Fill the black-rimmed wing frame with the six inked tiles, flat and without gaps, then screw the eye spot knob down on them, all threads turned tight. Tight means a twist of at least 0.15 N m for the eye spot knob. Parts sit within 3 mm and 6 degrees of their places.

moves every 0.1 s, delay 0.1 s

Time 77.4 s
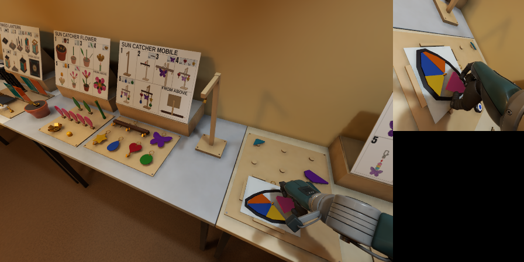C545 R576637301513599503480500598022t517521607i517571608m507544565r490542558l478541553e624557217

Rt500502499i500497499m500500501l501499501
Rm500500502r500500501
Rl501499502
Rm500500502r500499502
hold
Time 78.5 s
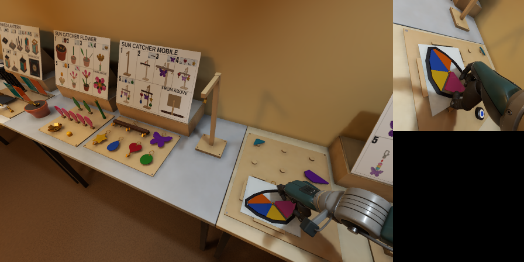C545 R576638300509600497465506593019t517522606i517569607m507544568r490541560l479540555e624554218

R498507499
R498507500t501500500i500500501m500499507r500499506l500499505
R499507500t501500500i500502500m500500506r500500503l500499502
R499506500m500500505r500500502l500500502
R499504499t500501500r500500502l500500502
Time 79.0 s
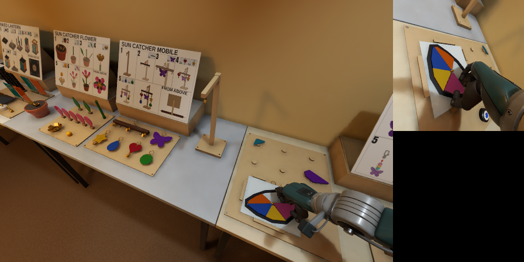C545 R576642300508600497464506593016t517524606i517568607m507543573r490540564l479539558e624555219

Rr500500502l500500502
Ri499502502
R499500500500500500500i499502503r500500501
hold
Ri500500501
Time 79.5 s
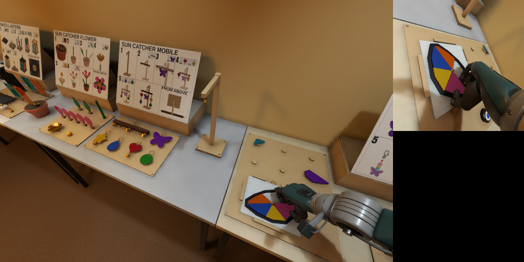C545 R576643301508600497464505593016t517525606i517569608m507544574r490541566l478539559e624556219

Ri500499499
hold
R499499499
R499499498
R499499497
R499500497
R499500498
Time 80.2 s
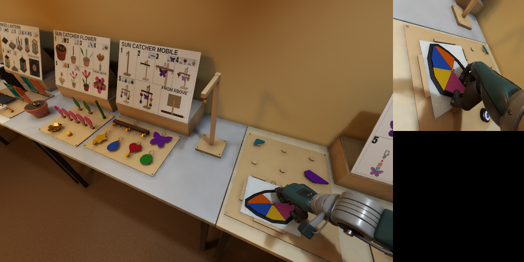C545 R576642300508600497464505593016t517525606i517569608m507544574r490540566l478539559e624556219

hold
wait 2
Rt499495500i499505500
Rt498491501i499509500
hold
hold
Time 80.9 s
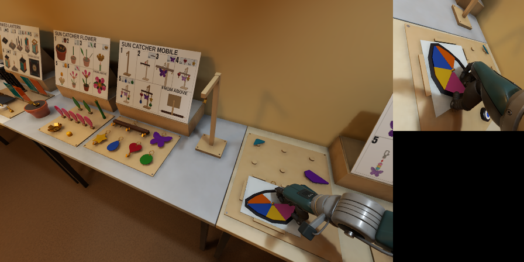C545 R576642300508600497464505593026t516519607i516575608m507544574r490540566l478539559e624556218

Rt500498500
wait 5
R499498499
R499495499
R501491501500503499500
R506487505501509498500
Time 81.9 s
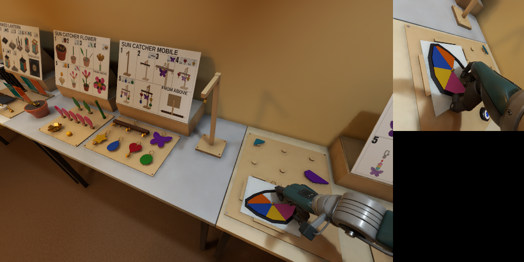C545 R576642300508600497464505593030t516516607i516578608m507544574r490540566l478539559e624555218

R515488512501517497500
R525493519502526495500
R532498525502534493500
R536499528501540492500
R538500530500542492500e493502543
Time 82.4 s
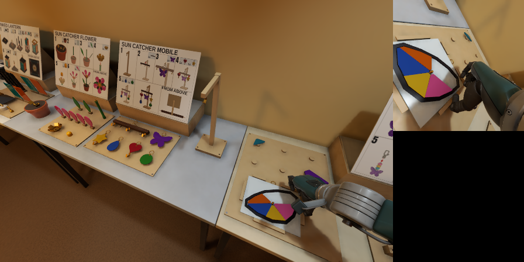C545 R587638307514599495501505600030t516516607i516578608m507544574r490540566l478539559e623557222

R539501531499543492500
R538502530497541492500
R534503526496536493500
R527503521497529494500
R518502514498520496500
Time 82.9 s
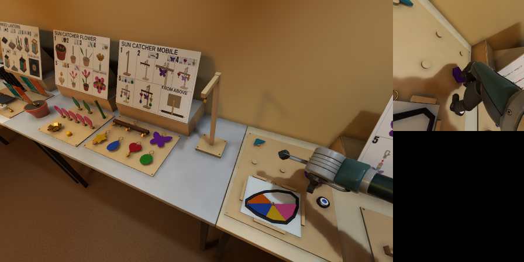C545 R607638322518596480568503573030t516516607i516578608m507544574r490540566l478539559e618558245

R510501507499512498500
R504500502499505499500
hold
hold
hold
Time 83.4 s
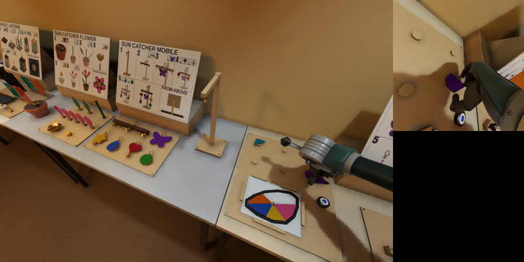C545 R613639326516595474582502557030t516516607i516578608m507544574r490540566l478539559e614560252

hold
R499501501
R500503502
R500504501
R499504500
R499505500
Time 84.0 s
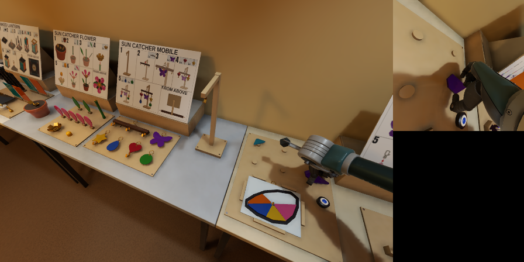C545 R613641326516595474582502558030t516516607i516578608m507544574r490540566l478539559e614560253

R499505500
R499503499
R499502499
hold
hold
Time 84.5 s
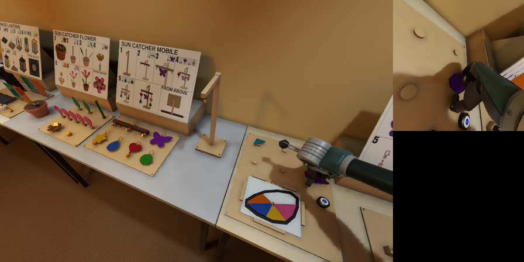C545 R613643326516595474582502558030t516516607i516578608m507544574r490540566l478539559e614561253

hold
Rt501505499i501495500
Rt501510499
Rt501505500i501495500
Rt500503500i500495500
Rt500498500i500498499r500500499
Rt500501499i500496498m500500497r500500497l501500498
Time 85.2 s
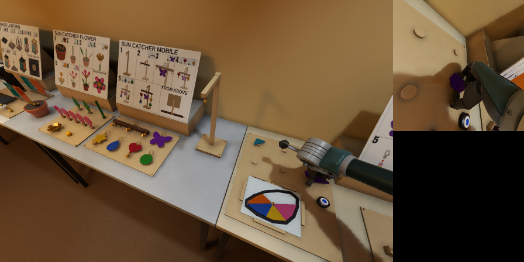C545 R613643326516595474582502558022t517521607i517573608m507544574r490540566l478539559e614562253

R499497500
R499494500t500504499m500500497r500500497l501500497
R497488498500503499500t500504499i500496500m500500497r500500497
R493482496500510499500m500500497l500500498
R487481495499521499500m500500497r500500497l500500498
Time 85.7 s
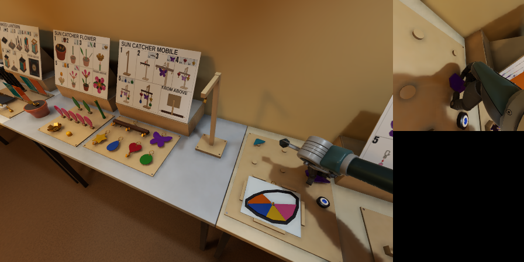C545 R613641326516595473583502556022t516521606i517572607m507544570r490540562l479539556e614561253

R481487493497533499500m500500497l500501498
R477494490496542499500
R474498488495547500500m500500497r500501498l500501498e476503533
R473500486494549501500e475493532
R474500486494550501500e475484530
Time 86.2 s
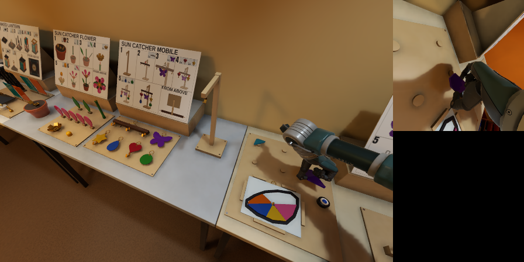C545 R603635321498594465600502498022t516521606i517572608m507544566r490540559l478540554e606561265

R474499485495550502500m500501499r500501499e482486522
R474498486496550502500e491495509
R474499484496551503500e501502499
R474501483497551505500
R475501484498548505500
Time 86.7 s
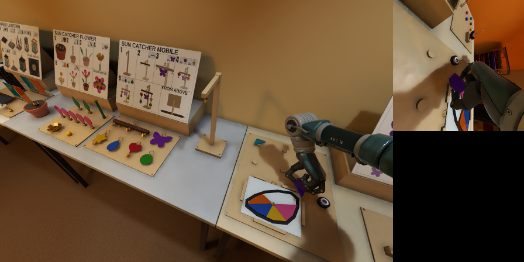C545 R588635314465590475560501420022t516521606i517572608m507545564r490542558l478541553e600556272

R478503485498542505500e521509474
R482503489499533504500e517504478
R486503492500523503500e513503482
R491501495500514502500
hold
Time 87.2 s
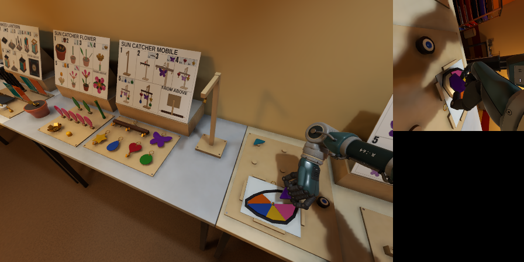C545 R577636309451587503497502400022t516521606i517572608m507545564r490542558l478541553e609559261

hold
hold
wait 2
R495500499
R491500498
R492503498
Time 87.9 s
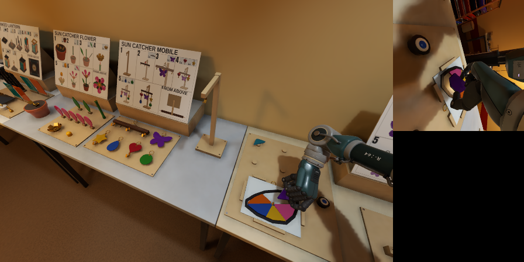C545 R576637309451587505491501400022t516521606i517572608m507545564r490542558l478541553e610559260

R497507499
R499510500
R499509500
R499507499
R499504499
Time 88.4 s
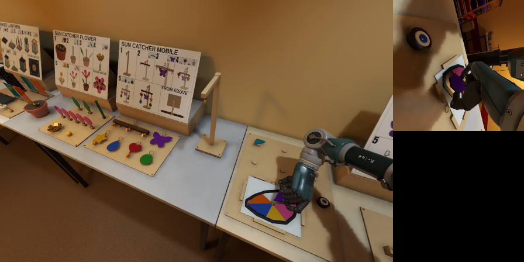C545 R574640309451587505491501400022t516521606i517572608m507545564r490542558l478541553e609561260

R501502499
R504502499
R506502498
R506502498
R504501498
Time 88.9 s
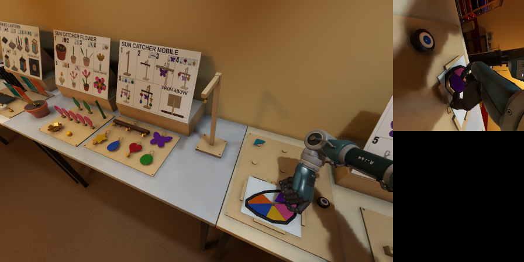C545 R576641308451587505492501400022t516521606i517572607m507545564r490542558l478541553e610562260

hold
R500501499501500499500
hold
hold
hold
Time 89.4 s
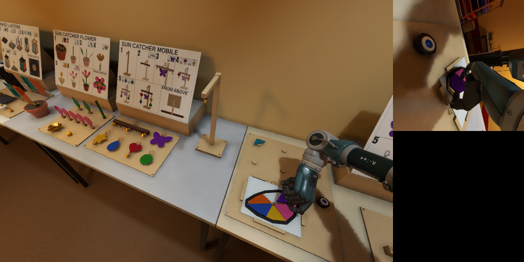C545 R577641308451587506492502400022t516521606i517572607m507545564r490542558l478541553e610562260

hold
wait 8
Rt500502499i501497499
Rt500501500i500499500
Rt500499500i500501500
Rt500498500i500502500
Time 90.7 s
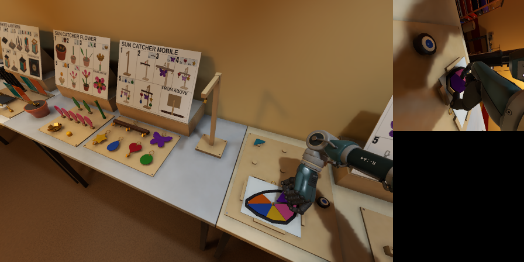C545 R577641308451587506492502400022t517521607i517572607m507545564r490542558l478541553e610562260

Rt499497500
Rt499497500i500503501
Ri499504501
Rt500499500
Ri499504501
Ri499504501
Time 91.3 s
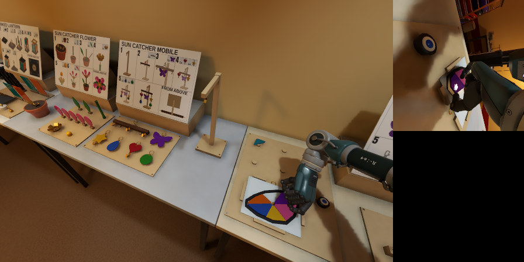C545 R577641308451587506492502400028t516517607i516575607m507545564r490542558l478541553e610562260

hold
R499497499i499504502
R499493501500502500500
R498487507500508498500
R497485516500516496500i500498499m500499505r500499504l500499503
R496490527500527494500m500500506l500499504
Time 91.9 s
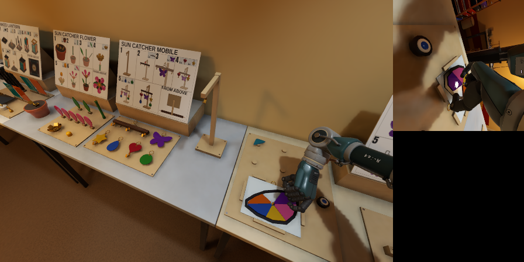C545 R577638311453588509484502401030t516517607i516579609m507545564r490542558l478541553e610560259

R496496537499536492500m500500506l500499503
R495499544497542491500i500499500m500500505r500500502l500500502
R494499548495545491500m500499504r500500502l501500502e489497516
R494499550494547491500r500500502
R494498551493547492500m500500502r500500502l500500502
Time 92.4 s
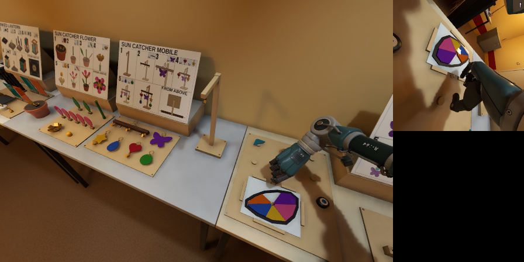C545 R576637333482595527424504435028t516517607i516577608m507544573r490541563l478540557e607560263

R494499551492546494500r500500502l500500502
R495499552491546495500r500500502
R495501553490547496500
R495502551490546498500
R496504546492541500500
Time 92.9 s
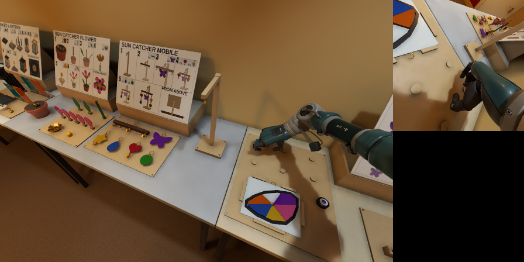C545 R575638360510599512401509513028t516517607i516576608m507544574r490541566l478539559e595559277

R498504538494534500500
R499503526495524500500
R498502515497515500500
R498501506
R499500501501502500500
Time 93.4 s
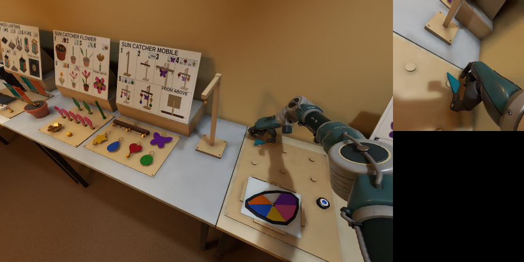C545 R575639375511599496418511555028t516517607i516576608m507544574r490541566l478540560e577567288

hold
hold
R498499498
hold
hold
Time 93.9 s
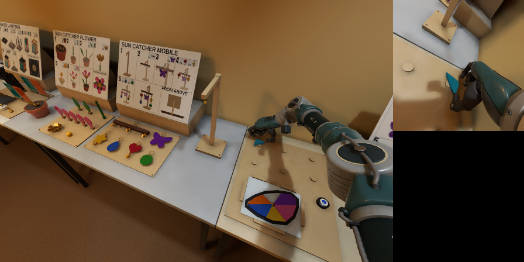C545 R575639375511599497418511556028t516517607i516576608m507544574r490541566l478540560e576567288

hold
hold
R498499497
R498498496
hold
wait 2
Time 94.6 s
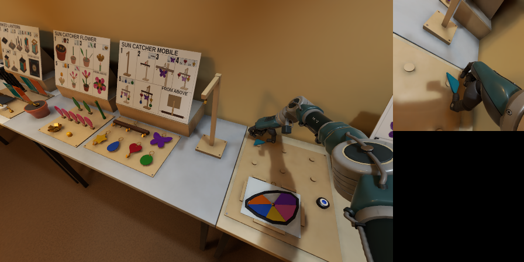C545 R575639375511599497418511556028t516517607i516576608m507544574r490541566l478540560e578566288

Re496502503
R498498498e498502502
Re501504501
Re503505500
Re503507500
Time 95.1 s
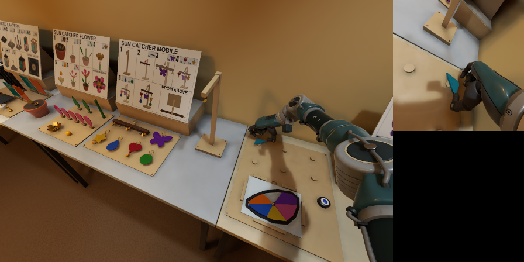C545 R575637375511599497418511556028t516517607i516576608m507544574r490541566l478540560e579564288

Re502507500
Re500506501
R498500498e498505502
Re498504502
Re499506502
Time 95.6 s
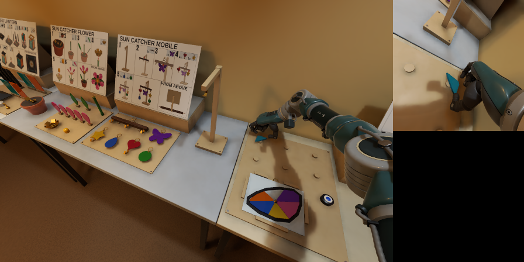C545 R575632374511599497418511556028t516517607i516576608m507544574r490541566l478540560e581561287

Re499506502
hold
Re498503502
hold
hold
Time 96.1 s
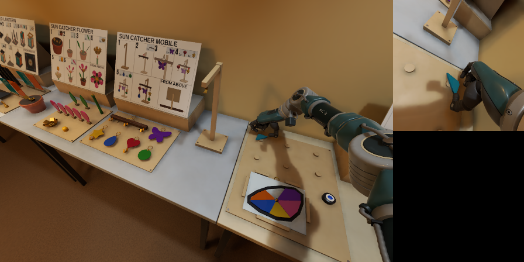C545 R575630374511599497418511556028t516517607i516576608m507544574r490541566l478540560e581559287

R499500500
R500503501
R499507501
R499508500
R499509498
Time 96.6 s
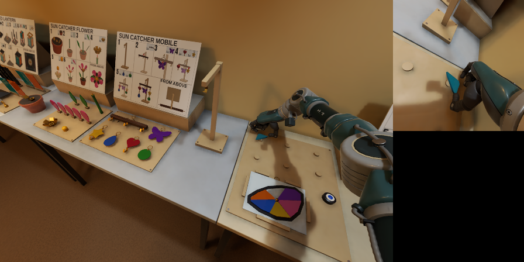C545 R575632375511599497418511556028t516517607i516576608m507544574r490541566l478540560e579561288

R498509498
R498507498
R498505498
hold
hold
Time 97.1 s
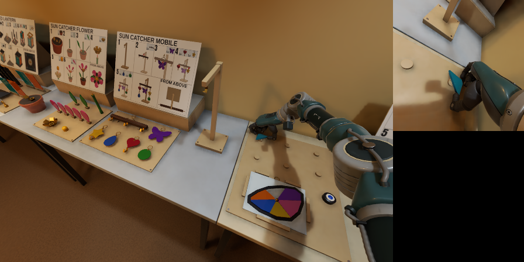C545 R575635375511599497418510556028t516517607i516576607m507544574r490541566l478540560e578564288

Rt500503500i500498501
Rt501506500i501495501
hold
Ri501495500
Ri500495500
R499501498t500498499i500498499m500500499
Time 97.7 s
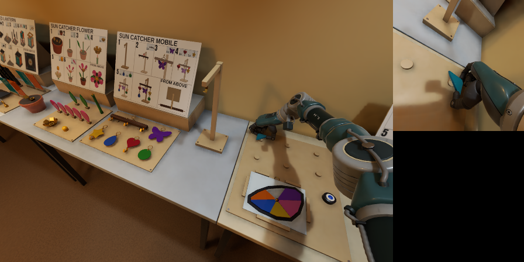C545 R575635375510599497418510556021t517522607i517572607m507544574r490541566l478540560e578564288

Rt500501499i500497499m500500497r500500497l500500498
Ri500498499l501500497
Rt500504499i500497500m500500497r500500497
R499497498t500504499i500496500m500500497r500500497l501501498
R499492497500498499500m500500497r500500497l500500498
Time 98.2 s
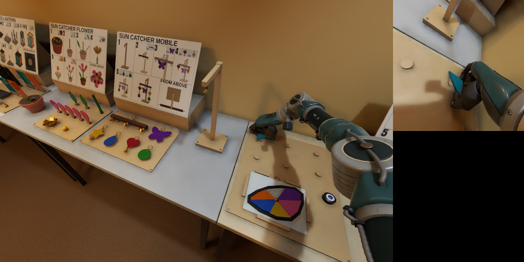C545 R575636376511599497418510556020t517522606i517570607m507544571r490541563l479540557e578565288

R498485492501492499500t500502499m500500497l500500498
R496479484503484499500t500501500i501497500m500500497r500501498l500500498
R495479473505471500500
R494483463506460500500i501497499m499500500
R493491457507452501500m500500501r499500501
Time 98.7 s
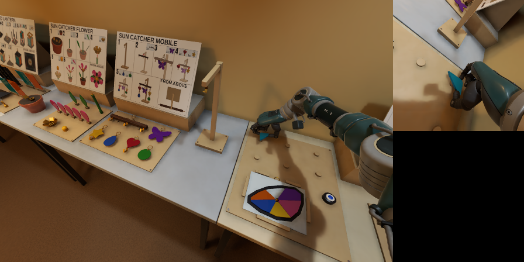C545 R574628370512599504407510535019t517523607i517570608m507544567r490541559l479540554e586557284

R493496455508448503500
R493500455507446505500t500502499i500496498
R494501455505446506500m500500499r500501499
R494501455504446507500t500503499m500500498r500501498l500501499
R494501456503446508500
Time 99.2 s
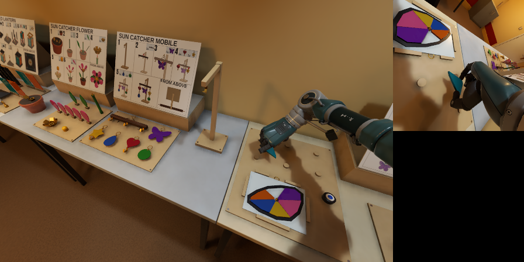C545 R571626348493597521415506447019t517523607i517570608m507544567r490541560l479540554e596555276

R494500457501446508500m500500498l500501499
R493500458499446508500r500500499
R493501459497446508500
R492502460496447507500e493491506
R492503464495452506500
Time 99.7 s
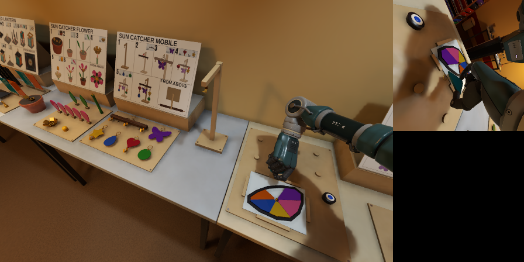C545 R567626325465594502497500400019t517523607i517570607m507544565r490542558l478541553e598555275

R492504469495459505500e493489505
R494504477496471503500e492490507
R496502486497481501500e494492504
R498501493498491501500e496497503
R499500497499497500500t499501499e498500502
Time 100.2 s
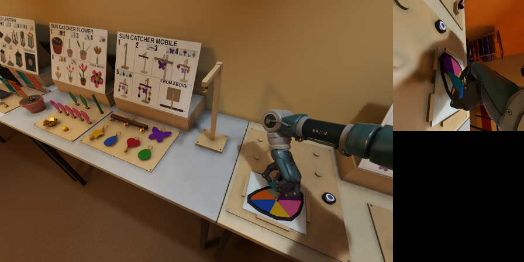C545 R564628310466590472558497419019t517523607i517570607m507544565r490542558l478541553e595549277

Ri500497499m500500502r500500501l501499501
hold
Rm500500502r500500502l501499502
Rt500501500m500500502
hold
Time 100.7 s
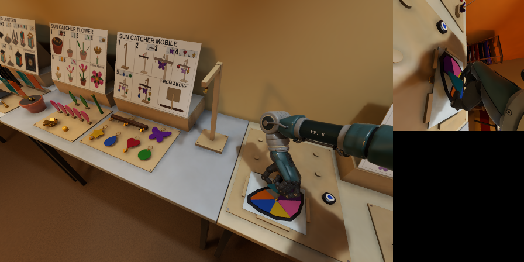C545 R564628309466589470560496420019t516523606i517570607m507544567r490542559l479540554e595549277

hold
hold
hold
R499500501
hold
hold
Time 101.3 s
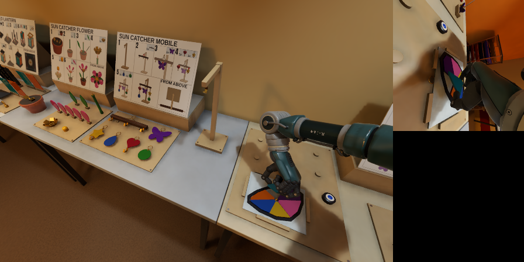C545 R564628309466589470560496420019t516522607i517570607m507544568r490542560l479540555e594549277

hold
R497501498505501495500
R495502496508502490500
R496505496506502492500
R498508498
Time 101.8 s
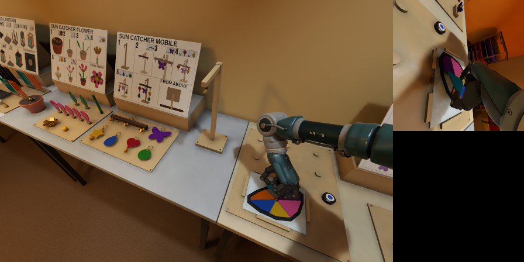C545 R563629309474594477558497419019t516522607i517570607m507544568r490542560l479540555e595548277

R499510500
R499509500
R499507499
R500504499
R501502500
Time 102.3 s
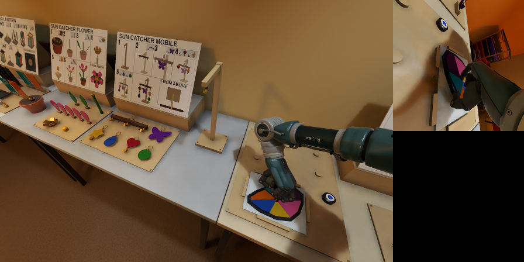C545 R563633309475594478558497419019t516522607i517570607m507544568r490542560l479540555e594550277

R502501501
R503501501
R504501501
Rt500502499i501496499m500500499
Rr500500499l500500499
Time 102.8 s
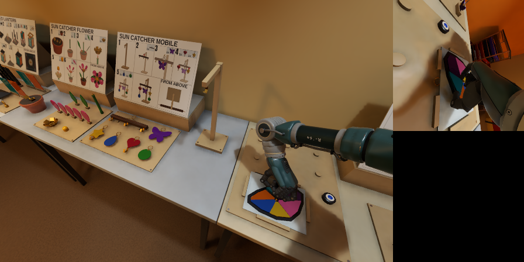C545 R565634309475594478558496419019t516522607i517570607m507544568r490542560l479540555e595550277

Rt500503499m500500498r500500498l500501498
R500501499501500500500m500500498
hold
Rm500500498r500501499
hold
R499499499
R498497499
R496497497498503503500
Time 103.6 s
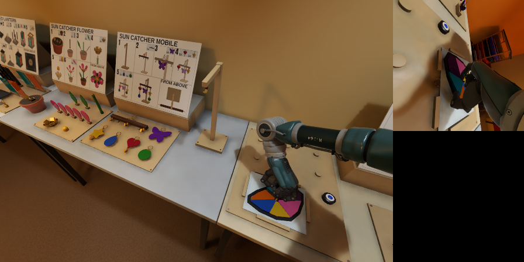C545 R565633309475594479558497419019t517522607i517570607m507544564r490543558l478541553e595550277

R494498496497505506500t500502499
R495501497497504505500t500501499i500497499m500500501r500499500
R497502498m500500502r500499501l500499501
Rm500500503r500499502
R499501499i500497500l500499502
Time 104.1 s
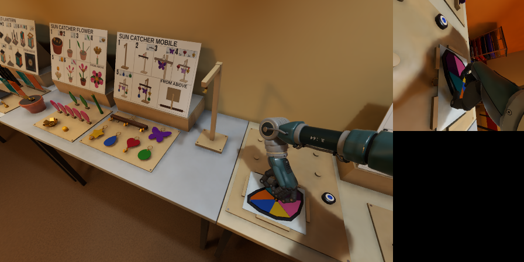C545 R563633308468592477554497416019t517523606i517570607m507544565r490542558l478541553e596552276

R500501500
R502501501
R503501501
R504501501
Rt500502499i501496499
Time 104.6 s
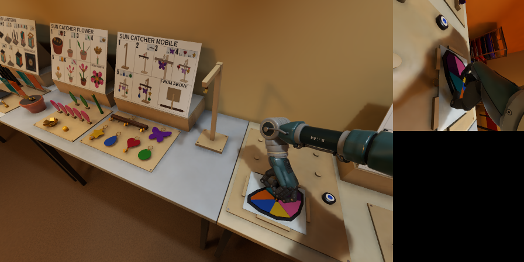C545 R564633309468592476554497416019t517522606i517570607m507544567r490542560l478540555e596552276

Rm500500499r500500499l501501499
Rt500503499
Rm500500498r500501498l500501498
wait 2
Rt500502499
Rt500501500i500499500
Rt500499500i500501500
